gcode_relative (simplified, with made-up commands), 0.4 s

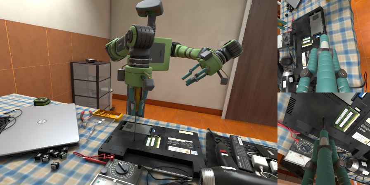R 613 -377 143, 0 0 -100, -37 93 0, 13. L 544 -98 219, -29 -73 -62, -86 49 -17, 24. Camera 1033 -600 340, -85 46 -27, 46 89 6

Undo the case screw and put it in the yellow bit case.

T1 G91 G1 X0.7 Y0.8 Z-0.4 A0.2 B0.0 C46.7 S0.0
